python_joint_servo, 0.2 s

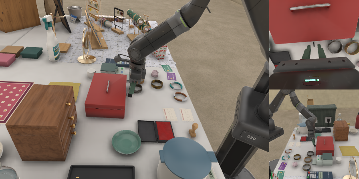R joints 75 58 75 2 41 -17, 150 -584 831, 5 -8 -100, -87 -49 0, 24. Torso joints 492. Camera 779 -267 1347, -73 -35 -59, -48 87 8
arm.servo_j([1.318, 1.018, 1.312, 0.041, 0.716, -0.293])
arm.gripper.move(0.024)
torso.move(0.492)

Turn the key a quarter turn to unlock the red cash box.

arm.servo_j([1.316, 1.065, 1.301, 0.043, 0.673, -0.293])
